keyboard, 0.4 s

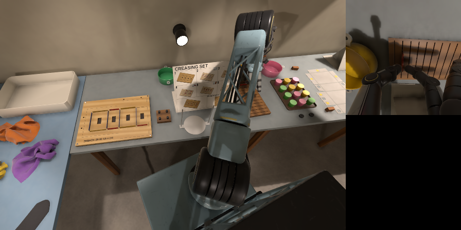R 520 849 866, 1 100 -5, 19 -5 -98, 6, tips 0 -16 176, 30 122 159, 0 14 178, -30 125 157. Base. Head -25 56. Camera 923, 0 83 55, 100 0 0

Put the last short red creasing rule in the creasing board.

> f4 x1
